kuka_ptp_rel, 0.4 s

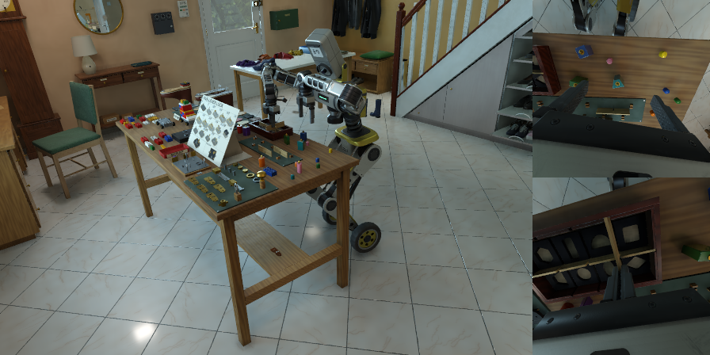R joints 118 36 -108 113 -70 81 -119, 381 -116 869, 0 0 -100, -19 98 0, 3. L joints 127 49 -93 124 -56 97 -103, 300 160 970, 0 0 -100, 0 100 0, 110. Torso joints 253. Base. Camera 1158 1875 1609, -30 -84 -45, -92 37 -8

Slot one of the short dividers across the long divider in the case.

R: PTP_REL {A1 -2.82, A2 -0.11, A3 -1.59, A4 1.06, A5 -3.48, A6 -2.59, A7 1.17}
R: GRIP(0.2)
